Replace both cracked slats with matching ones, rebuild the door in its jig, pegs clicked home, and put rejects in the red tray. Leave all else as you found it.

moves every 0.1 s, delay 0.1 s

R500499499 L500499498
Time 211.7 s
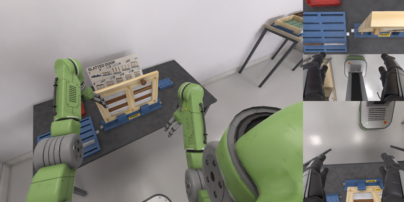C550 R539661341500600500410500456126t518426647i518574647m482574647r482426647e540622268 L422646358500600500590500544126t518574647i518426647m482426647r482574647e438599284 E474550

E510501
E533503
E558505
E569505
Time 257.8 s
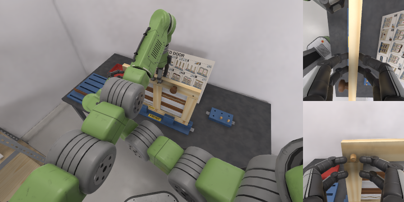C552 R467630398546514588589499454024t518480631i518520631m482520631r482480630e496605293 L511618380500600500546500589015t518515645i518484646m482484646r482515646e482573310 E491552

hold
hold
Rt500503500i500497500m500497500r500503500
Rt500505500i500495500m500495500r500505500
Rt500505500i500495500m500495500
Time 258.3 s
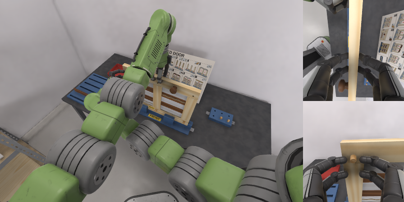C552 R468630399545514588589501455023t518480631i518520631m482520631r482480630e497606294 L511618380500600500546500589015t518515645i518484646m482484646r482515646e482573310 E491552

Rt500504500i500495500m500495500r500505500
Rt500503500i500495500m500495500r500505500
Rt500503500i500495500m500495500r500505500
Rt500498500i500500499m500495500r500505500
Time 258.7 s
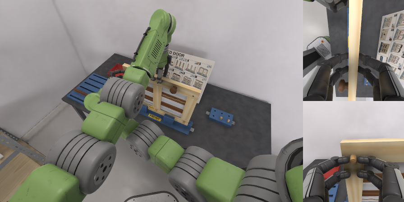C552 R468631399545514588589501455012t518486631i518514631m482514631r482486630e497606294 L511618380500600500546500589015t518515645i518484646m482484646r482515646e482573310 E491552

Ri500501499m500495500r500505500 Lt500469481i499544470m499545468r499458473
Rm500495500r500505500
Rm500495500r500505500
Rt500505498i500494498m500495497r500505497
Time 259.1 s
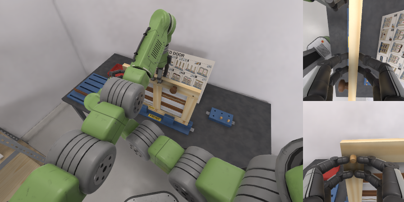C552 R468631399545514588589501455014t518484631i518514630m482508631r482492631e497606294 L511618380500600500546500589015t518515645i518484646m482484646r482515646e482573310 E491552

Rt500513493i500482490m500484488r500515489
Rt500520487i500473481m500476478r500524479
Rt500519487i500472479m500474478r500526478
Rt500519487
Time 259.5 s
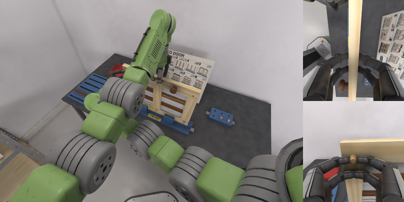C552 R468631399545514588589501455008t518488630i518512630m482505629r482495629e497606294 L511618380500600500546500589015t518515645i518484646m482484646r482515646e482573310 E491552

Ri500471478
hold
Rt500519486
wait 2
R500498497
R499498495
R498499494
R497499493
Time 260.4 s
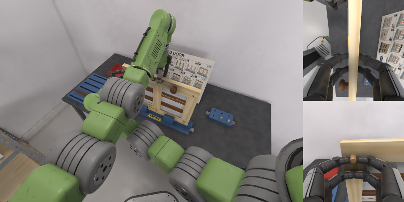C552 R468630399545514588589501455008t518488630i518512631m482505629r482495629e497606293 L511618380500600500545500589015t518515645i518484646m482484646r482515646e482573310 E491552

R497499493
R497499493
R496498491
R495498488i500471475
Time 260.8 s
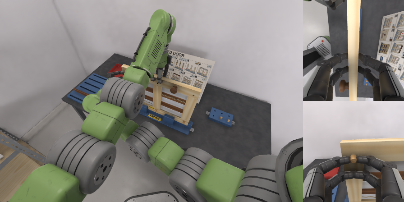C552 R467631397545514588589500455008t518488631i518512631m482505629r482495629e496606292 L511618380500600500545501589015t519515645i518484646m482484646r482515646e482573310 E491552

R493499485
R491499481
R490499477
R492499474500501500500
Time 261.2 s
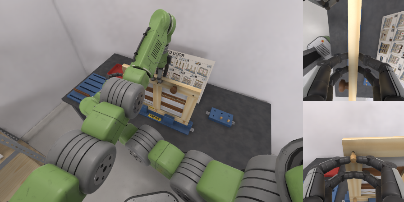C552 R464631392545514588589500455008t518488631i518512631m482505629r482495629e496607289 L511618380500600500545500589015t518515645i518484646m482484646r482515646e482573310 E491552

R503503468499505502500
R517507463498508504500
R532510464497511506500
R543512467496513507500
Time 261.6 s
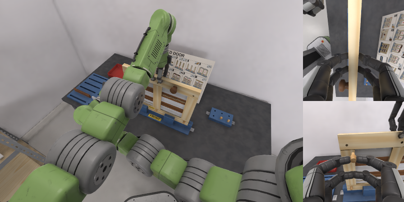C552 R466632380549517586587502450008t518488631i518512631m482505629r482495629e499612283 L511618380500600500545500589015t518515645i518484646m482484646r482515646e483573310 E491552

R547512470495513507500
R547513470495514507500
R547513470496514507500
R547512470496514506500
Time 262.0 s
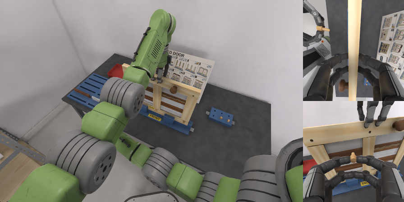C552 R484638367560528575577507436008t518488631i518512631m482505629r482495629e510619275 L511618380500600500546500589015t518515645i518484646m482484646r482515646e482573310 E491552

R547512470496514506500
R547513470496515507500
R547513470495515507500
R547513471495514507500
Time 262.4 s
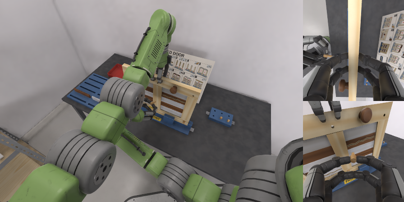C552 R504644354569539561563510423008t518488631i518512631m482505629r482495629e522623269 L511618380500600500546500589015t518515645i518484646m482484646r482515646e482573310 E491552

R548513472495514507500
R549513473495514507500
R550514475495513508500
R550515478496512509500
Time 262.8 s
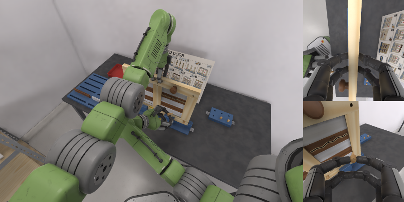C552 R524650342573551545546510412008t518488631i518512631m482505629r482495629e534625262 L510618380500600500546500589015t518515645i518484646m482484646r482515646e482573310 E491552

R552516482495512510500
R553517485495511511500
R553518489496510512500
R554519493496509513500
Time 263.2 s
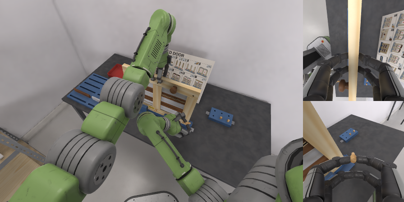C552 R545657334570565529530510405008t518488631i518512631m482505629r482495629e545627253 L510618380500600500546500589015t518515645i518484646m482484646r482515646e482573311 E491552

R554519498496508514500
R553519503497507515500
R552519508497506516500
R551519513497505517500
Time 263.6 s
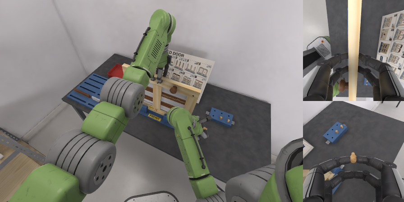C552 R568666333558580517517509402008t518488631i518512631m482505629r482495629e548630248 L510618380500600500546500589015t518515645i518484646m482484646r482515646e482573311 E491552

R547517519497504517500
R541515524497503518500
R534512530497502518500
R529510534497501519500
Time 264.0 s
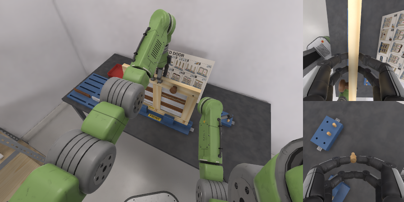C552 R587674341536593509508506401007t518488630i518512631m482505629r482495629e550631260 L510618380500600500546500589015t518515645i518484646m482484646r482515646e482573311 E491552

R523508538497500519500
R518506541497499519500
R512503545497498518500
R508502546498498518500e533466557 Lt500470482i499545469m499545468r499458473e500499501
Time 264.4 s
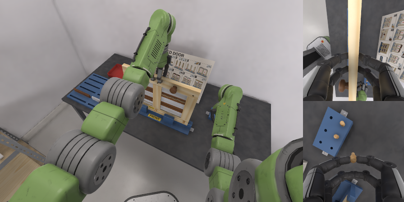C552 R596679356509600502507502400008t518488631i518512631m482505629r482495629e561625283 L510618380500600500546500589015t518515645i518484646m482484646r482515646e482574310 E491552

R504509539499498514500
R501517528500499510500
R499519513500499505500
R499516504501500502500
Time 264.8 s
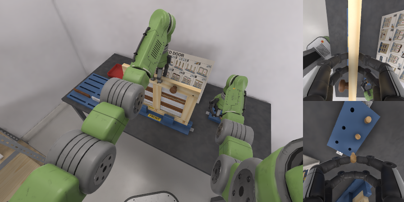C552 R597684372488599498509499400008t518488631i518512631m482505629r482495629e572614303 L510618380500600500546500589015t518515645i518484646m482484646r482515646e481574310 E491552

R499510499
hold
hold
hold
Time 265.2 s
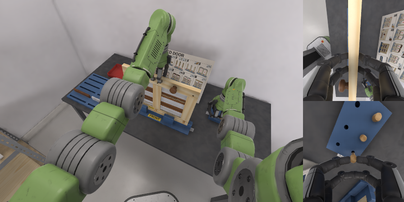C552 R597689374486599498509500400008t518488631i518512631m482505629r482495629e574613305 L510618380500600500546500589015t518515645i518484646m482484646r482515646e481574310 E491552

Rt500519487i500471474
hold
hold
R498498498
hold
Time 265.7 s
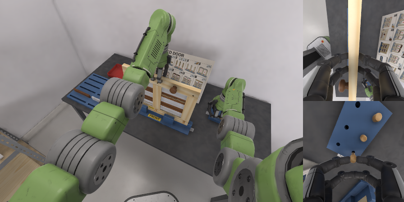C552 R597689374486599499509500400008t518488631i518512631m482505629r482495629e574613305 L510618380500600500546500589015t518515645i518484646m482484646r482515646e481574310 E491552

hold
hold
R499501499
R499504498
R499507498
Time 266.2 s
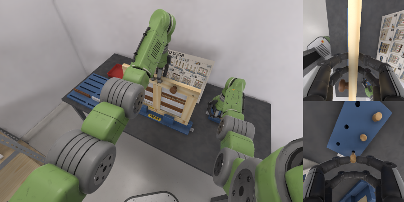C552 R597689374486599499509500400008t518488631i518512631m482505629r482495629e574614305 L510618380500600500546500589015t518515645i518484646m482484646r482515646e481574310 E491552

R499510499
R499511499
R499510498t500515490i500476482m500479485r500520485
R499505498t500505497i500491495m500492496r500508496
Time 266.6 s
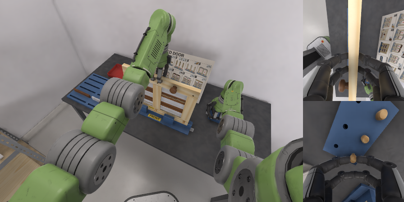C552 R597694374486599498509500400008t518488631i518512631m482505629r482495629e574614306 L510618380500600500546500589015t518515645i518484646m482484646r482515646e481574310 E491552

Rt500499500i500500501m500500501r500501500
Rt500499500i500501500m500501500r500499500
Rt500498500i500502500m500501499r500498499
Rt500498500i500502500m500502499r500498499
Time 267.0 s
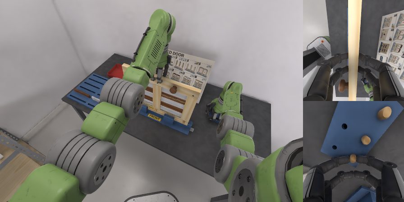C552 R597696374486599499509500400011t518486631i518513632m482507630r482494630e574614306 L510618380500600500546500589015t518515645i518484646m482484646r482515646e481574310 E491552

Rt500495499i500505499m500507499r500493499
Rt500491501i500510499m500512501r500489501
Rt500494499i500508499r500489501
Rt500498500i500503500m500507501
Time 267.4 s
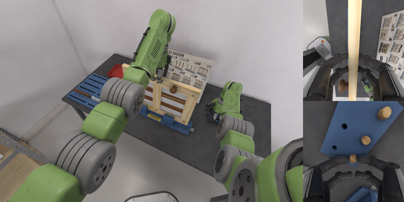C552 R597696373486599499509500400021t518481631i518518631m482513629r482488629e574614306 L510618380500600500546500589015t518515645i518484646m482484646r482515646e481574310 E491552

Rt500501499i500499500r500496501
hold
Rt500501500m500501500
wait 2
R500489499 L499491497
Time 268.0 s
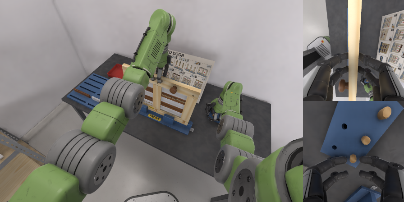C552 R597696373486599499509500400025t518480631i518520631m482520630r482480630e574614306 L510618380500600500546500589015t518515645i518484646m482484646r482515646e481574310 E491552

R500479497 L499483497
R500470490500503499500 L498477497
R501467480499507498500 L497476495
R503475469499512496500 L492479485
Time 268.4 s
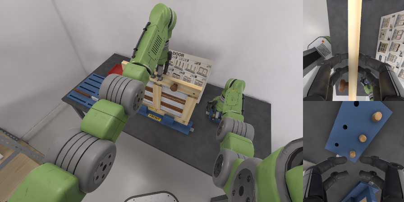C552 R597689372487599499507500400025t518480631i518520631m482520630r482480631e573615302 L510613380499600500546500589015t518515645i518484646m482484646r482515646e482570310 E491552

R503487460499517495500 L486487474
R503495455499518495500 L482506465
R504496455498518496500 L480522462
R504496456498519496500 L481535463
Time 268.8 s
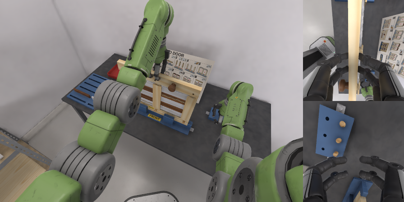C552 R599681358494600502486501401025t518480631i518520631m482520630r482480631e567622287 L506609372500600501545499589015t518515645i518484646m482484646r482515646e478573304 E491552

R504496457498519495500 L483541468
R505497456498519495500 L485546472
R505497456498519495500 L487548476
R505497456498519495500 L490551481
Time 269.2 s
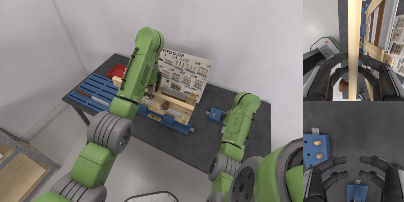C552 R602680340501600501459501409025t518480631i518520631m482520630r482480631e562627273 L499625359500600501545499589015t518515645i518484646m482484646r482515646e473591291 E491552

R504497457498518495500 L493551486
R504497460498517495500 L496553491499500500500
R504497464498515496500 L497553495
R503498472499512497500 L498554497
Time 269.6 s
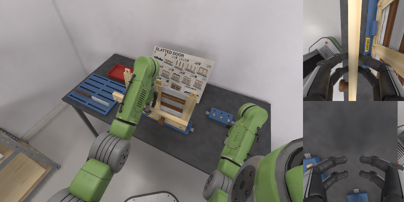C552 R604678323508600499437504422025t518480631i518520631m482520630r482480631e556630261 L496647353500600500546500589015t518515645i518484646m482484646r482515646e470609285 E491552

R501499480499508498500 L498552498
R500500489499504498500 L499552498
L499550498
L499543498
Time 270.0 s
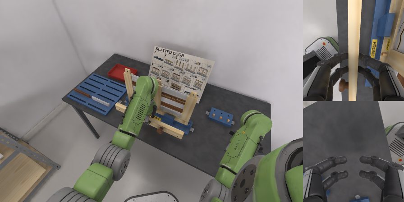C552 R605678314511599497428506431025t518480631i518520631m482520630r482480631e552630255 L496671352499600499545501589015t518515645i518484646m482484646r482515646e469622282 E491552

L499535499
L499525499
L500515499
L500510499
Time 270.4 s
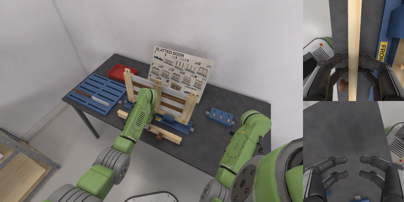C552 R605678314512599497428506431025t518480631i518520631m482520630r482480631e552630255 L496687352499600499545501589015t518515645i518484646m482484646r482515646e468626281 E491552

L499509499t500477488i499536479m499537478r499466481
L499505499t500492497i500514495m500514495r500487496
Lt500501500i500500501m500500501r500500501
Lt500501500i500499500m500499500r500501500
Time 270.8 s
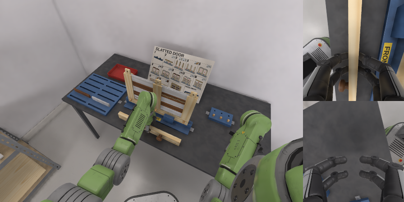C552 R605678314512599496428506431025t518480631i518520631m482520630r482480631e552630255 L496691352500600499545501589016t518516645i518484646m482484646r482516646e468627280 E491552

L499499499t500501499i500498499m500499499r500501499
Lt500501499i500498499m500499499r500501499
Lt500505500i500494500m500494500r500506500
Lt500509501i500493500m500491500r500509500
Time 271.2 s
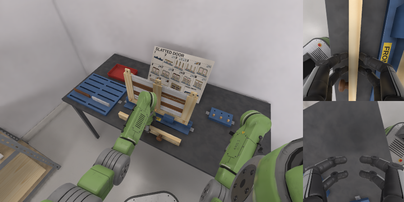C552 R605678314512599496428506431025t518480631i518520631m482520630r482480631e552630255 L496691352500600500545500589021t518519645i518481646m482481646r482518646e468627280 E491552

Lt500507501m500493500r500507500
Lt500503501i500497500m500497500
hold
hold
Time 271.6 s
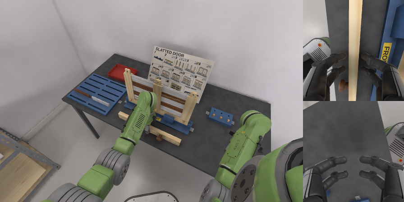C552 R605678314512599496428506431025t518480631i518520631m482520630r482480631e552630255 L496691352500600500545500589035t518526646i518475646m482474646r482526647e468627280 E491552

hold
hold
L500500500
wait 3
L499491499
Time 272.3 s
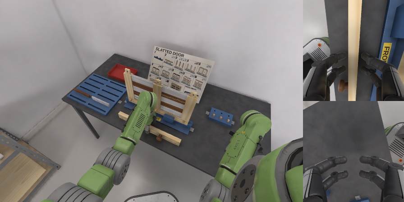C552 R605678314512599496428506431025t518480631i518520631m482520630r482480631e552630255 L496691352500600500545501589035t518526647i518475646m482474646r482526647e468627281 E491552

L499482499
L499472499500499500500
L499465499500498500500
L498458500500493500500
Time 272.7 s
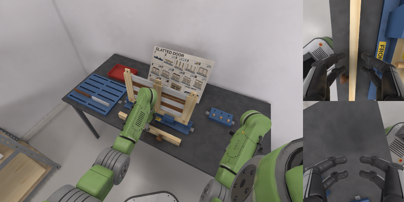C552 R605678314512599496428506431025t518480631i518520631m482520630r482480631e552630255 L496682352500600500545500590035t518526647i518475646m482474646r482526647e468626280 E491552

L496456501500489500500
L495458501500486500500
L494461502499483500500
L494463502499482500500
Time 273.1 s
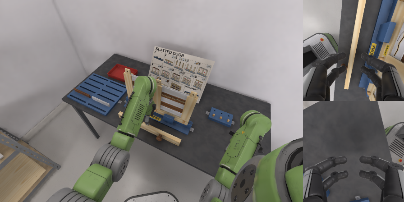C552 R605678314512599496428506431025t518480631i518520631m482520630r482480631e552630255 L494665353500600501529499596035t518526647i518475646m482474646r482526647e468621282 E491552

L494463502499482500500
L494463501500483500500
L495464501500484500500
L495467501499485501500
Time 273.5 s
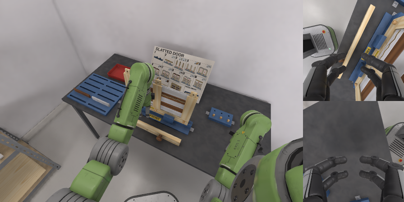C552 R605678314512599496428506431025t518480631i518520631m482520630r482480631e552630255 L492649354500600501504499600035t518526647i518475646m482474646r482526647e468614285 E491552

L495472501499487501500
L496479500500490500500
L497485500500493500500
L498492499
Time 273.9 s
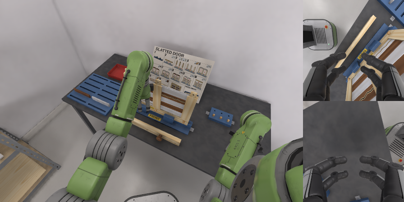C552 R605678314512599496428506431025t518480631i518520631m482520630r482480631e552630255 L491639355500600501486499599035t518526647i518475646m482474646r482526647e468605286 E491552

L499497499500499500500
hold
hold
R499497499 L499497499
R499491499e501492501 L499492499e500491500
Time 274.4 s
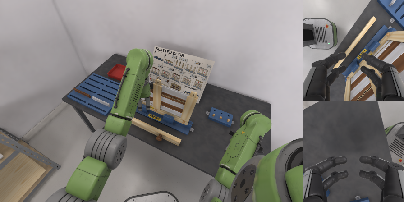C552 R605678314512599496428506431025t518480631i518520631m482520630r482480631e552630255 L491638355500600500484500599035t518526647i518475646m482474646r482526647e468603287 E491552

R500483499e501484501 L499484498e500483500
R500476499500500500500e501478502 L499477498e500478501
R499472498e501476502 L499472498e500474501
R499472499e501475501 L499471499e500473502
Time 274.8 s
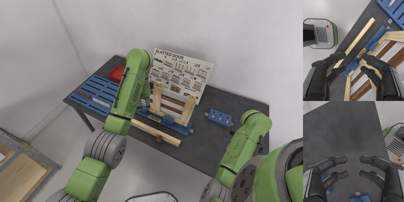C552 R605677314511599496428506431025t518480631i518520631m482520630r482480631e552630255 L491637355500600500485500599035t518526647i518475646m482474646r482526647e468603286 E491552

R499475499e501476501 L499474499e500475501
R499477499e501477501 L499478499e500478501
R500477499e501477501 L499478499e500478501
R500477499e501477501 L499477499e500478501
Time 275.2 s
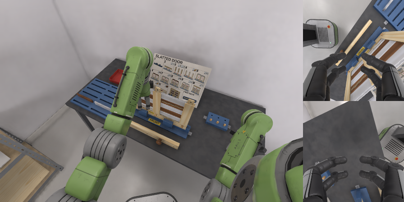C552 R605676314511599496428506431025t518480631i518520631m482520630r482480631e552630256 L491636355500600500484500599035t518526647i518475646m482474646r482526647e468602287 E491552

R499479499e500479501 L499480498e500480501
R499485499e500482500 L499486498e500486500
hold
hold
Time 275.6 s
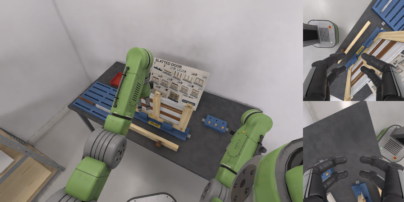C552 R605677314511599496428506431025t518480631i518520631m482520630r482480631e552630256 L491637355500600500485500599035t518526647i518475646m482474646r482526647e468602287 E491552

hold
hold
hold
hold
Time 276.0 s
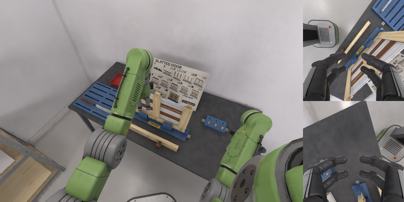C552 R605677314511599496428506431025t518480631i518520631m482520630r482480631e552630255 L491637355500600500485500599035t518526647i518475646m482474646r482526647e468603286 E491552

B503505494
B508514483
B514525470
L495500501 B519533460
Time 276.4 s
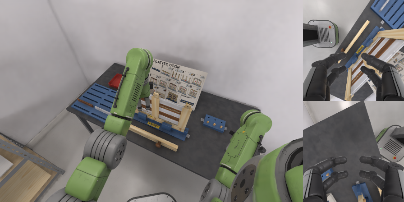C551 R604678314511599496428505431025t518480631i518520631m482520630r482480631e551630257 L490637355499600501485499599035t518526647i518475646m482474646r482526647e466603286 E491552

B523541450
B528548442
B531553436
B533557431
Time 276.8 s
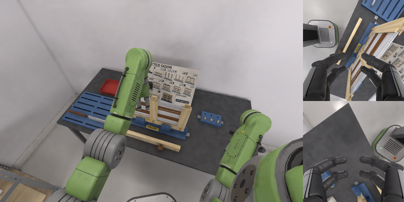C551 R605677314511599496428506431025t518480631i518520631m482520630r482480631e554630256 L490637355500600500484500599035t518526647i518475646m482474646r482526647e469603285 E491552

B535559427
B535558427
B535557429
B533555432
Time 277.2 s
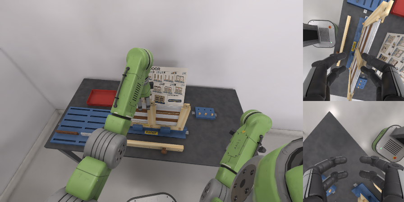C552 R606677314511599496428506431025t518480631i518520631m482520630r482480631e556630256 L491637355500600500485500599035t518526647i518475646m482474646r482526647e470602285 E491552

B530551438
B526545446
B522538454
B516529464
